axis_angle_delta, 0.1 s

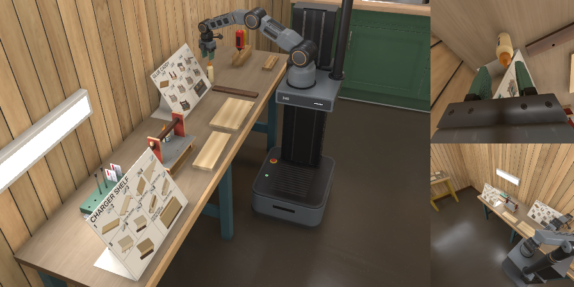R -55 -594 171, 0 1 -100, 32 95 1, 44. Base. Camera 2053 394 1305, -72 -33 -61, -39 92 -5

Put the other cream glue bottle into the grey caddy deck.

position: 0.0 0.1 -0.1; rotation: -0.03 0.00 1.00 0.4
base: 0.0 0.0 0.0
